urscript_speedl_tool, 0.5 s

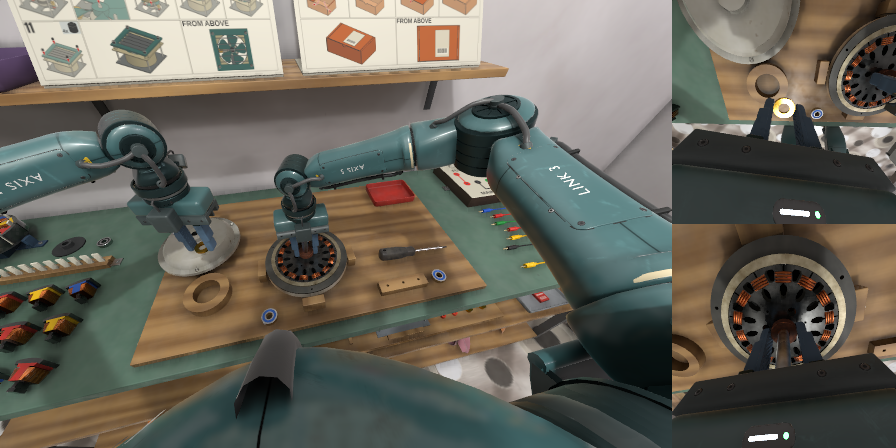R -74 430 350, 0 100 0, 98 0 22, 34. L -265 335 287, 0 100 0, 100 0 1, 28. Base. Camera 517, 0 70 71, 100 0 0

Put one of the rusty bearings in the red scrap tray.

speedl(in_tool([0.002, 0.002, -0.163, 0.00, 0.00, 0.00]), a=5) # right
rq_move(202) # right
speedl(in_tool([0.000, 0.000, 0.000, 0.00, 0.00, 0.00]), a=5) # left
rq_move(209) # left
set_base([0.000, 0.000, 0.000])
